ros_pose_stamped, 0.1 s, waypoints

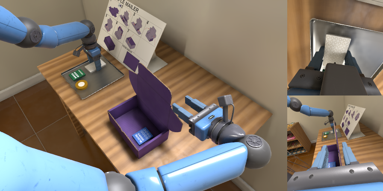R 534 -174 276, 7 96 -26, 100 -8 -1, 40. L 545 427 17, 0 0 -100, 1 -100 0, 59. Base. Camera 203 -388 774, 41 49 -77, 76 -64 0
right_pose: {position: {x: 0.5339, y: -0.1743, z: 0.2755}, orientation: {x: -0.584, y: -0.536, z: -0.445, w: 0.416}}
right_gripper: {position: 0.0403}
left_pose: {position: {x: 0.5452, y: 0.4265, z: 0.0167}, orientation: {x: 1.000, y: 0.004, z: 0.001, w: 0.000}}
left_gripper: {position: 0.0589}
base: {forward: 0.0000, left: 0.0000, turn_left: 0.000}

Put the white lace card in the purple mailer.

right_pose: {position: {x: 0.5338, y: -0.1747, z: 0.2748}, orientation: {x: -0.584, y: -0.538, z: -0.445, w: 0.413}}
left_pose: {position: {x: 0.5452, y: 0.4265, z: 0.0317}, orientation: {x: 1.000, y: 0.004, z: 0.000, w: 0.001}}
left_gripper: {position: 0.0576}
base: {forward: -0.0001, left: -0.0008, turn_left: 0.000}
